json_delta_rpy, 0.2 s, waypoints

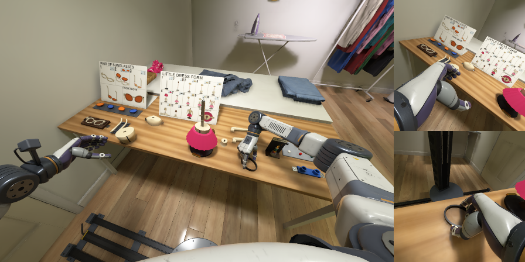R 447 -335 15, -37 -20 -91, -46 89 0, 37, tips 15 16 124, 15 94 127, 6 44 66, -9 40 59, -21 40 53. L 479 291 211, 34 -74 -57, -91 -42 0, 78, tips 15 0 125, 21 -93 125, 4 -93 125, -12 -94 122, -27 -95 107. Base. Head -8 46. Camera 130 -11 612, 69 -10 -72, -14 -99 0

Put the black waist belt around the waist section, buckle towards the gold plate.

{"right": {"position": {"x": 0.6, "y": 1.0, "z": 8.5}, "rotation": {"roll": 0.2, "pitch": -0.2, "yaw": -0.4}, "grip": 0.24, "thumb": {"thumb_x": 2.0, "thumb_y": 26.6, "thumb_z": -6.6}, "index": {"index_x": 1.4, "index_y": -27.2, "index_z": 0.2}, "middle": {"middle_x": 0.0, "middle_y": 0.0, "middle_z": -1.1}, "ring": {"ring_x": -0.1, "ring_y": 0.1, "ring_z": -0.4}, "little": {"little_x": 0.1, "little_y": 0.7, "little_z": -1.2}}, "left": {"position": {"x": 0.2, "y": 0.0, "z": -0.1}, "rotation": {"roll": 0.0, "pitch": 0.6, "yaw": 0.5}, "grip": 0.80, "thumb": {"thumb_x": 0.1, "thumb_y": 0.5, "thumb_z": -0.7}, "index": {"index_x": 0.8, "index_y": 0.2, "index_z": -0.6}, "middle": {"middle_x": -0.1, "middle_y": 0.0, "middle_z": -0.1}, "ring": {"ring_x": 0.0, "ring_y": 0.1, "ring_z": 0.0}, "little": {"little_x": 0.0, "little_y": -0.3, "little_z": 0.5}}, "base": {"forward": -0.1, "left": -0.2, "turn_left": 0.0}}
